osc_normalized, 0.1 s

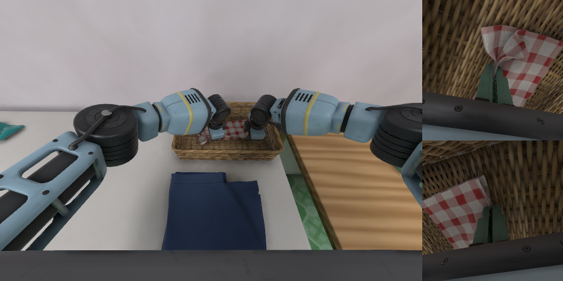R 639 -178 31, 24 -1 -97, -97 1 -24, 3. L 640 -7 32, 24 7 -97, 94 24 25, 3. Base. Head 0 50. Camera 192 0 542, 64 0 -77, 0 -100 0

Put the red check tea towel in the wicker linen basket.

[0.000, 0.000, 0.000, 0.000, 0.000, 0.000, 0.99, 0.000, 0.000, 0.000, 0.000, 0.000, 0.000, 1.00, 0.000, 0.000, 0.000, 0.000, 0.000]
